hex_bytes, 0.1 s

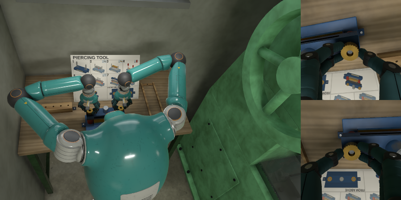R 23 1063 786, 1 100 -1, -97 0 -25, 25, tips 0 -21 145, 12 20 146, -12 21 146. L -149 1065 745, 0 100 0, -100 0 -1, 24, tips 0 21 145, 12 -20 146, -12 -20 146. Base. Camera 1216, 14 77 63, 98 -18 0

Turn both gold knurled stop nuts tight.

8008008008027F9AABEB98008008008008008008008008007FC7FA8017FF7FFAA7EDA800800800800800800800800800800800800
